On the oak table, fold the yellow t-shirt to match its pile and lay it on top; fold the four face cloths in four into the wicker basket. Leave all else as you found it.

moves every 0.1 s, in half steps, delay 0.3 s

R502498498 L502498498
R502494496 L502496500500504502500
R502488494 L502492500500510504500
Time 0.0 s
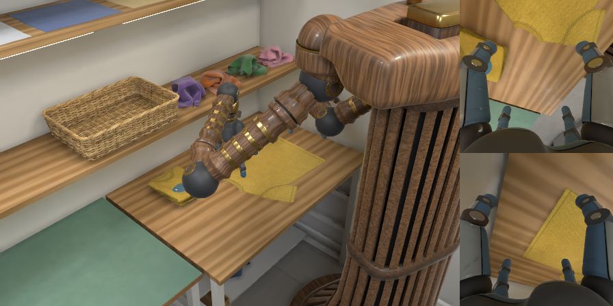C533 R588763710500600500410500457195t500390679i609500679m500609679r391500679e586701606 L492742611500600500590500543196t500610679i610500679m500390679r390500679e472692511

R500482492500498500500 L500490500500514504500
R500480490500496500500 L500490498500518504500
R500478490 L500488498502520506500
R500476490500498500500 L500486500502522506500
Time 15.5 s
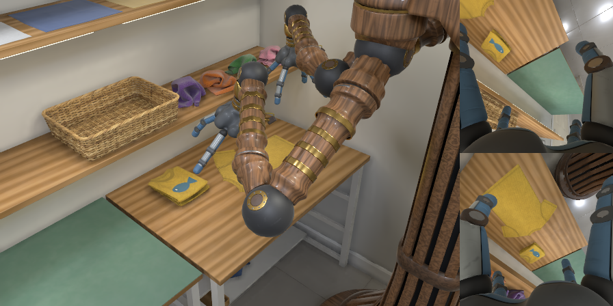C533 R553686645500600500443500418195t500390679i643500660m500609679r357500660e570629543 L488686537469594514579534448196t500610679i646500657m500390679r354500657e515651429

R504540500e500542502 L504540500e500542500
R504540500e500540502 L502538500e500540500
R504538500e500538502 L502536500e500538500
R504534500e498536500 L504534500e498538502
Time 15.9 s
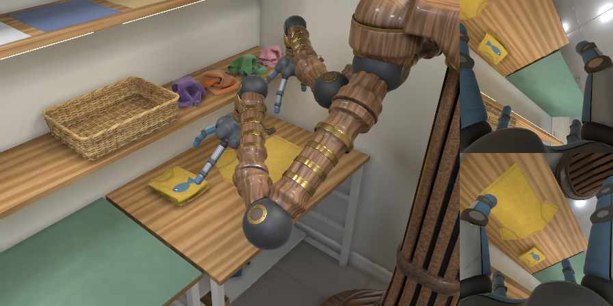C533 R553696645500600500443500418195t500390679i643500660m500609679r357500660e570638543 L489696537469594514579534448196t500610679i646500657m500390679r354500657e515660429

R504538500e500540500 L504538500e498540500
R502540500e500542502 L504540500e498542500
R502540500e500542502 L504540500e500542500
R504540500e500540502 L504538502e500540500
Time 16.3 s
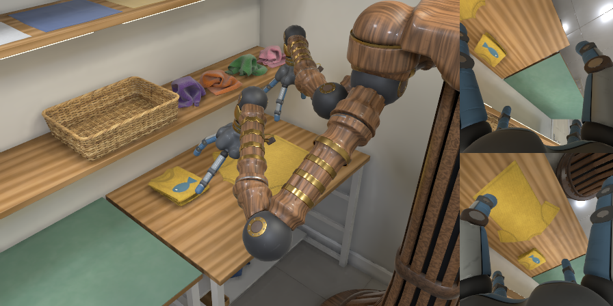C533 R554704645500600500443500418195t500390679i643500660m500609679r357500660e570647543 L488704537469594514579534448196t500610679i646500657m500390679r354500657e515669429

R504538500e500538500 L502536500e500538500
R504536500e498538500 L502534500e498538500
R504532500e498536502 L504532500e496538502
R502526500e496532502 L504526500e494536502
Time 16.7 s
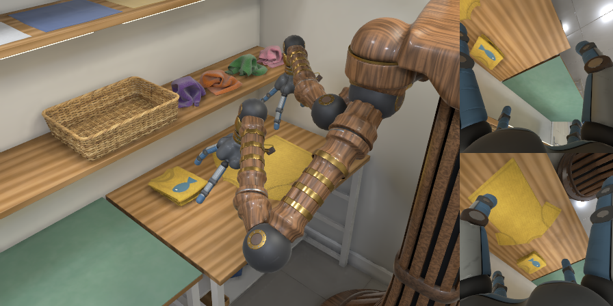C533 R554714645500600500443500418195t500390679i643500660m500609679r357500660e570656543 L488713537469594515578534448196t500610679i646500657m500390679r354500657e515678429

R502518500e498524502 L504518500e496524502
R504512500e500514502 L502510500e498514500
L502504500
hold
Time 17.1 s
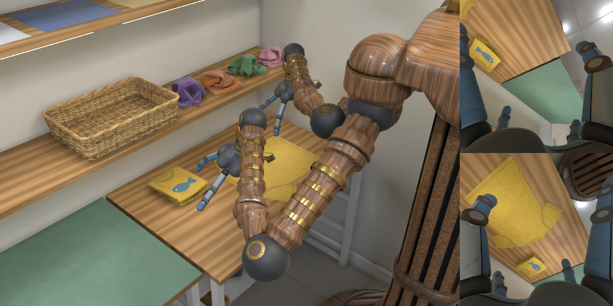C533 R553720645500600500443500418195t500390679i643500660m500609679r357500660e569664543 L489720537469594515578534448196t500610679i646500657m500390679r354500657e514687429

hold
hold
R510512506t500505500i503500497m500496500r497500497 L510508508498506500500t500495500m500504500
R518524512500502500500t500510500m500490500 L518514518498512500500t500490500m500510500
R524532518500504500500t500512500m500488500 L524518526496516500500t500488500m500512500
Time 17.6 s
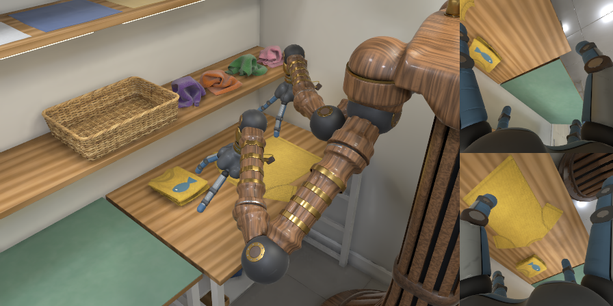C533 R554721645500600500443500418195t500390679i643500660m500609679r357500660e569665543 L488721537469594514578534448196t500610679i646500657m500390679r354500657e514688429

R526536520500504500500t500510500m500489500 L526520528496520500500t500490500m500511500e498520522
R530540522500504500500t500507500m500489500 L526522530496520498500t500493500m500511500e508536528
R532542522500506500500t500505500m500489500 L528524532496520498500t500495500m500511500e502528528
R534546524500506502500t500505500m500489500 L530524534496524500500t500495500m500511500
